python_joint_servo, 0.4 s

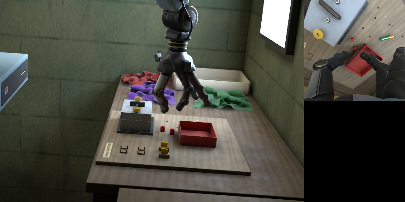R joints -16 36 13 110 -13 35 5, 618 277 909, 1 1 -100, 84 54 1, 34, tips 0 -30 176, 30 121 160, 0 28 178, -30 118 162. Torso joints 518. Camera 444 -1261 1326, 7 96 -26, 100 -5 7
arm.servo_j([-0.276, 0.627, 0.231, 1.922, -0.226, 0.606, 0.084])
arm.gripper.move(0.034)
arm.move_thumb(0.000, -0.030, 0.176)
arm.move_index(0.030, 0.121, 0.160)
arm.move_middle(0.000, 0.028, 0.178)
arm.move_ring(-0.030, 0.118, 0.162)
torso.move(0.518)

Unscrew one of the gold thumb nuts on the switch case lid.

arm.servo_j([-0.479, 0.543, 0.031, 1.926, -0.028, 0.662, 0.746])
arm.gripper.move(0.035)
arm.move_index(0.030, 0.126, 0.156)
arm.move_ring(-0.030, 0.126, 0.156)
